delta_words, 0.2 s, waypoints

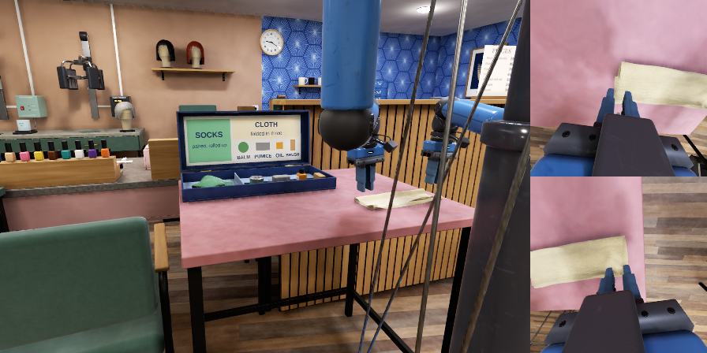R 538 247 929, -9 100 -2, 95 9 29, 18. L 297 247 857, 8 100 3, 95 -9 29, 18. Base. Camera 309, 0 25 97, 100 0 0

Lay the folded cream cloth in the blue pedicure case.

R down 9 away 4 ccw 1 open 24 L right 1 down 9 away 2 ccw 1 open 24 B500500500
